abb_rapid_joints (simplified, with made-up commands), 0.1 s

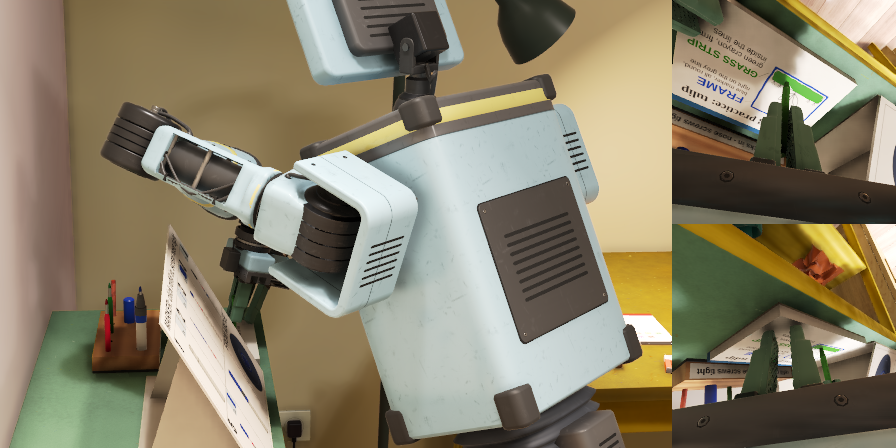R joints 89 28 -77 92 96 -61 -51, 478 8 27, -15 64 -76, -97 -24 -1, 13. L joints 133 15 -119 113 -90 76 -17, 418 89 70, 10 23 -97, -93 37 -1, 7. Torso joints 406. Base. Camera -867 1301 762, 63 -72 -29, -75 -66 3
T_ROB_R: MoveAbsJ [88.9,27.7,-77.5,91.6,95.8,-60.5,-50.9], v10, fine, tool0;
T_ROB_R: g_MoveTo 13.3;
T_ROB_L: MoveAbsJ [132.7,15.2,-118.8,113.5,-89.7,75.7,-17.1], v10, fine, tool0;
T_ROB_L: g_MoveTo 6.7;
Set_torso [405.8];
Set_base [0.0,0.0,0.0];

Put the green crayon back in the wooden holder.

T_ROB_R: MoveAbsJ [88.6,27.4,-78.2,91.0,95.1,-60.6,-50.7], v80, fine, tool0;
T_ROB_R: g_MoveTo 13.4;
T_ROB_L: MoveAbsJ [132.6,15.8,-119.2,114.0,-89.8,75.6,-17.4], v30, fine, tool0;
T_ROB_L: g_MoveTo 0.2;
Set_base [-0.1,0.0,0.0];
